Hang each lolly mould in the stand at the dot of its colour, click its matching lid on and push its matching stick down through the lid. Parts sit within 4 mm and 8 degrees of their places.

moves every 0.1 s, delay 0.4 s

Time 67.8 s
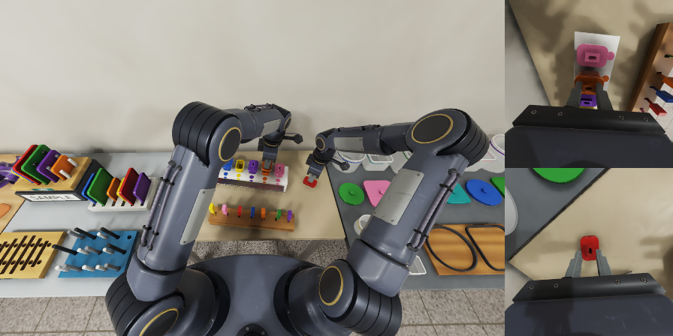C554 R563679362500600500449500414026e587566310 L514656365494600501485500401025e480559307

R498499499 L498500499
hold
L498499499
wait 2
R499501499 L499504499
R499504498 L499509499499500499500
R499505498 L499511499
R499504498 L499510499
R499504499 L499512499
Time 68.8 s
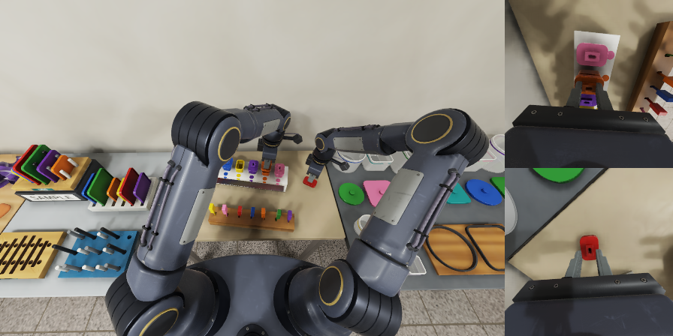C554 R563679362500600500449500414026e587566310 L513656365494600501485500401025e479559307

R499505499 L499513499
R499506500 L499514499
R499506500500500499474 L499514499500499500510
R499504500 L499508499
L499502499
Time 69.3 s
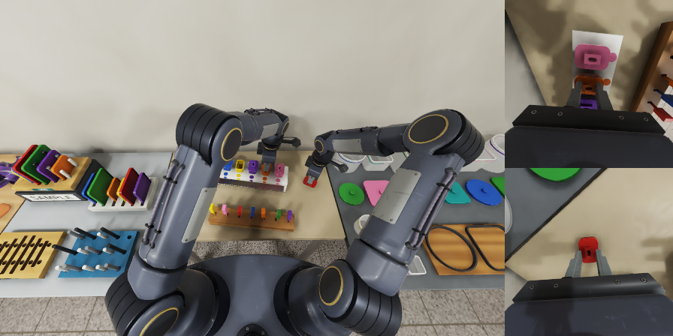C554 R563681362500600500449500414026e587567312 L513661366495600500485500401025e480561309

L499500499
hold
L498500499500500500500
hold
hold
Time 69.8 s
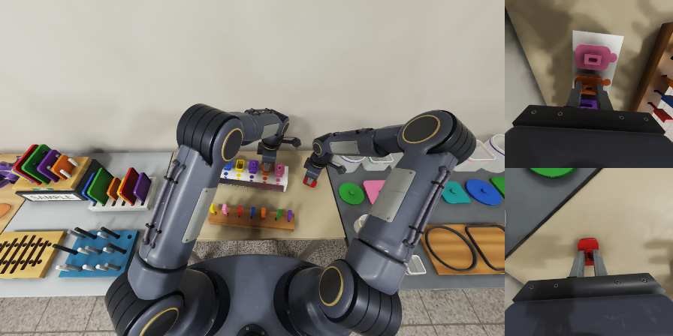C554 R562684362501600499449500414015e586569313 L513661366495600501486500401032e480561309

hold
R499483499 L498488499500501500500
R499466499 L496477498500503500491
R499453499 L489475494500507500500
R499450499500501500500e503479478 L479484490499511500500
R495453500500504500500 L468494487499514499500
